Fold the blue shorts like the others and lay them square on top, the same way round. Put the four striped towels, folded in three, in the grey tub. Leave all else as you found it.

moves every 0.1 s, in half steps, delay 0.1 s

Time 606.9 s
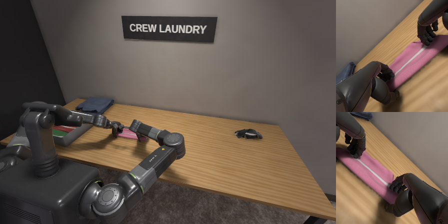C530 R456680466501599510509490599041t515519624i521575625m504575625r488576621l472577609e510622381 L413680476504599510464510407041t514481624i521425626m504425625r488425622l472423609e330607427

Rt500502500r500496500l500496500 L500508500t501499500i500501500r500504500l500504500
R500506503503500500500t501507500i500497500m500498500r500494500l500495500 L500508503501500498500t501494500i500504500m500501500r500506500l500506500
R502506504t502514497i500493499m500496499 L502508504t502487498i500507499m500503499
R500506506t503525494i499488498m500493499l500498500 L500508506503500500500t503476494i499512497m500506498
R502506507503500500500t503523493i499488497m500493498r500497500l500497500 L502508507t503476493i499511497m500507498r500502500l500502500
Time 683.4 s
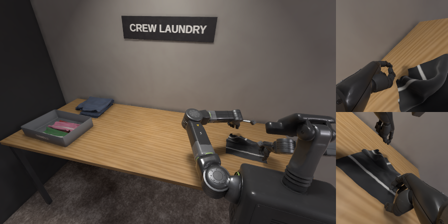C530 R649673419502600509524491597038t515520625i521573625m504573625r487574622l472575609e714614360 L623666472505599509456511411000t533424597i528390622m505460566r490463559l478463555e535611420

Lt486574524i494504502m499451556r496461560l498485546
Lt487559510i495503502m499439541r498434551l493446548
Lt489539497m499457514l492436527
Lt494520496m500477501l496449500
Lm500488499r500486498
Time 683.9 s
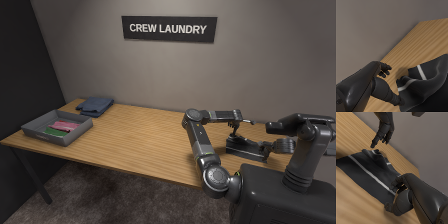C530 R649673419502600509524491597038t515520625i521573625m504573625r487574622l472575609e714614360 L623666472505599509456511411092t517505625i521394624m504403626r488404623l472411609e535611420

Lr500491498l501490495
L498498496t499501500i500501501m500497500r500495499l500497498
R501498498 L497498492l500499499
L493498486t500499500i500503501r500502500l500501501
L490496481t500494502i500504501m500502500
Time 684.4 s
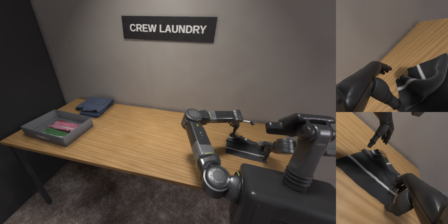C530 R649673419502600509524491597038t515520625i521573625m504573625r487574622l472575609e714614360 L623666471505599509455511411096t515512623i521396625m504394626r488394622l472397603e534611420

L490496475499500502500t500495501m500504499r500504500l500502501
R501498498 L487498470499502502500m500504500l500502501
L486498467t500497500i500499499m500505500r500505500
R501500498 L484498467t500497500m500504500
R501500498 L484496467499502502500t500497500m500505500r500505500l500504502e482488493
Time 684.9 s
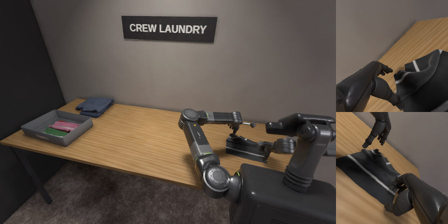C530 R650673419502600509524491597038t515520625i521573625m504573625r487574622l472575609e715614359 L620666464505600509455510411089t515506624i520405627m504400625r488400622l472399604e530610419

L486498467i501496498m500504500l500505503
R501498498 L488498465i501491497m500505500r500505500l500496498
L486498467500502500500t500499499m500504500
R501500498 L487496470t500496500m500505500r500505500
L488498468t500494500m500504500
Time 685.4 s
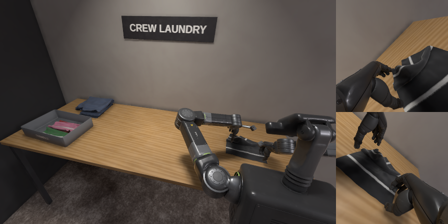C530 R650673419502600509524491597038t515520625i521573625m504573625r487574622l472575609e715614359 L616666456504600508453510412084t515503624i521401626m504407625r488407622l472397603e525609417

R500500497500498500500 L488498468t500495500m500505500r500505500
R500498497 L491498468499502502500t500495500m500504500
L491498468t500495500m500505500r500505500
R501498498 L491500468t500495500m500504500
L489504470t499495500m500505500r500505500
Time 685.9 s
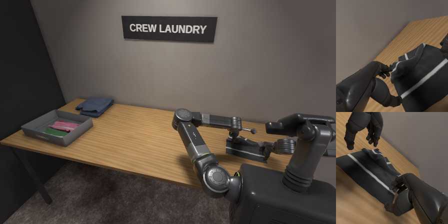C530 R650674419502600509523491597038t515520625i521573625m504573625r487574622l472575609e715614359 L613666448504600508453509412072t516494624i521401626m504414625r488413622l472396602e521609416

R501500498 L491508471t499496500m500504500e493496496
L492512469t500496500m500505500r500505500
R500500497 L492514469t500496500r500504500
L492518469t500496500m500505500r500505500
R498500499 L492518472500502500500r500504500
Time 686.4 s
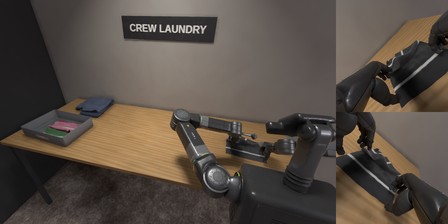C530 R650674419502600509524491597038t515520625i521573625m504573625r487574622l472575609e715614359 L611669440504600508453509412063t515488624i521401626m504420625r488420622l472396602e519609415

L493518475t500497500m500505500r500505500
L493516478t500497500
L496514480m500503500r500503500
L498510485t500498500
R500500497 L498506490t500498500
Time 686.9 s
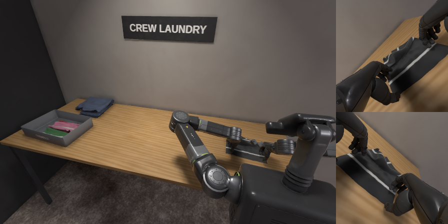C530 R650674419502600509524491597038t515520625i521573625m504573625r487574622l472575609e715614359 L609674435504600508452509413056t515484624i521401626m504426625r488426622l472396602e517611415

Lt500497500
hold
L500498497t500498500
Li500498500m500501500r500491500
Lt501488498i500504501m500504499l500501500
Lt502476494i499511502m500507498l500501501
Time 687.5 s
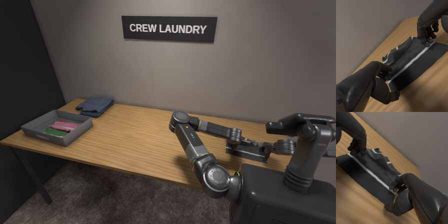C530 R650675419502600509523491597038t515520625i521573625m504573625r487574622l472575609e715615359 L609674434504600508452509413052t515481624i521400626m504427625r488422622l472396602e517612415

Lt500501500i500500499m500499500r500505500l500502501
Li500501498r500505500l500506503
Li500504498r500505500l501507504
Li500509499r500504500
Li500511500l500505502
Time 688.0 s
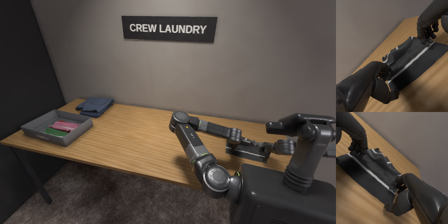C530 R650675419502600509523491597038t515520625i521573625m504573625r487574622l472575609e715615359 L609674434504600508452509413046t515479624i521409625m504427625r488423622l472403606e517612415

Li500512500l500508503
Li500512500l500508502
Lt500494499i500502500m500502500l500511502
Lt501488498i500502500m500503500
Lt500493499m500501500r500499500
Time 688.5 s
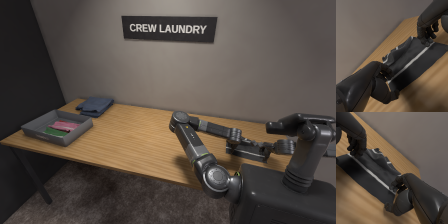C530 R650675419502600509524491597038t515520625i521573625m504573625r487574622l472575609e715615359 L609674434504600508452509413037t515477624i521422625m504428625r488426622l472416609e517612415

Lt500504501i500501500m500496500r500497500l500503500
Lt499512502m500494501r500496500
Lt499512501m500495500
Lt500507500
hold
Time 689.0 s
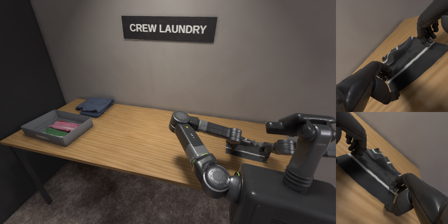C530 R650675419502600509523491597038t515520625i521573625m504573625r487574622l472575609e715615359 L609674434504600508452509413044t515482624i521423625m504424625r488422622l472420610e517612415

hold
Lt500496500i500503500m500502500r500503500l500501500
Li500502500m500501500r500504500l500504500
Lt501488498i500506499m500503499
Lt500499500i500501500m499500500
Lt500493499i500505499m500502500
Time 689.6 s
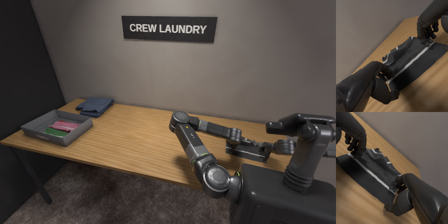C530 R650675419502600509523491597038t515520625i521573625m504573625r487574622l472575609e715615359 L609674434504600508452509413035t516476623i521427625m504425624r488426622l472424610e517612415

Lt499504501i500499501m500501501
hold
hold
hold
R501500498 L498500499
R501504498 L498504499
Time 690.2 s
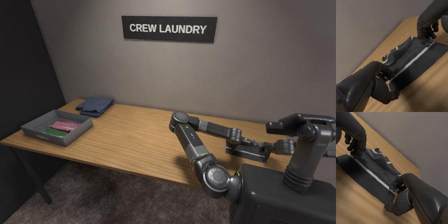C530 R650675419502600509523491597038t515520625i521573625m504573625r487574622l472575609e715615359 L609674434504600508452509413038t515479624i521427626m504426625r488426622l472424610e517612415

R501508498 L498508499
R501510498 L498510499
R500514497 L498514499
R500516497 L498516499
R500516497 L498516499
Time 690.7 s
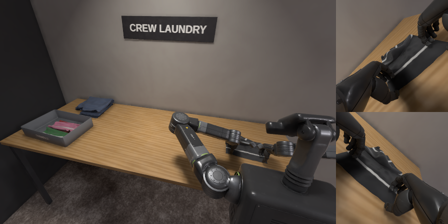C530 R650678419502600509524491597038t515520625i521573625m504573625r487574622l472575609e715616359 L609678434504600508452509413038t515479624i521427626m504426625r488426622l472424610e517614416

R500512500 L498512499
R500510500 L498510499
R500508497t500502500i500498500m500498500r500498500l500498500 L498506499t500499500i500502499m500502500r500502500l500502500
R501508498t501507499m500499500 L499508502t501496500i500504499m500501500e502498501
R503508503501500498500t501511498i499496499m500498499r500496500l500497500 L500506503501500498500t501491499i500506499m500502499r500504500l500504500
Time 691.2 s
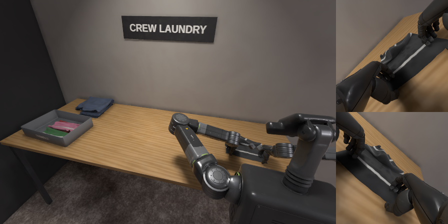C530 R650680419502600509523491597037t514521624i521572625m504572625r487573622l472574609e715618360 L609680434504600508452509413036t515479624i521428625m504427625r488427622l472425610e517615416

R503508505t502518496i499493498m500496498 L502506504t502483496i500509498m500504498
R503508505504502498500t502521495i499491498m500495499r500496500l501496500 L502506507504500498500t502479495i500510498m500505499r500504500l501504500
R502504504t503524492i500488497m500493498r500497500l501496500 L503504505t502475492i500513497m500507499
R502500501504500498500t502515495i500491498m500494499r500496500l500495500 L502500501504500498500t502479491i500512496m500508498r500505500l500506500
R500496500506500500500t502514495i500490498m500493499r500495500l500495500 L501496498504500498500t502485494i500510497m500508498r500506500l500507500
